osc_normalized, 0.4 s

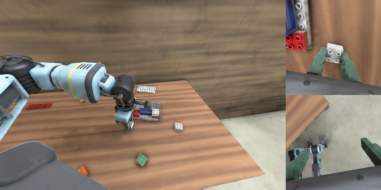R 362 -350 201, 1 0 -100, 0 -100 0, 110. L 442 185 45, 0 1 -100, -100 -8 0, 30. Base. Head 21 42. Camera 222 30 458, 69 27 -67, 36 -93 0

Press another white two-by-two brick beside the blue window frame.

[0.000, 0.000, 0.000, 0.000, 0.000, 0.000, -1.00, 0.342, -0.011, 0.291, -0.004, -0.001, 0.237, 1.00, 0.000, 0.000, 0.000, 0.000, 0.000]
